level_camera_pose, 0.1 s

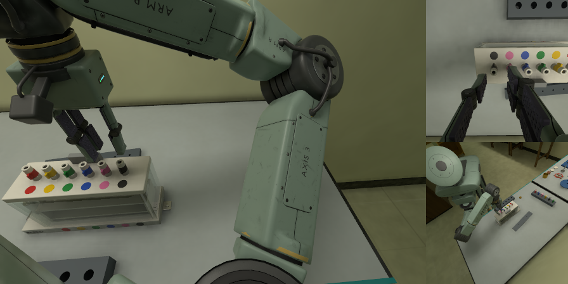R -183 242 227, 0 100 0, -100 0 -6, 32. Base. Head 26 46. Camera 481, 0 72 69, 100 0 0
R454561307500600500400500494032 B500500500 E500500

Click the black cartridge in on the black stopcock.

B487512500
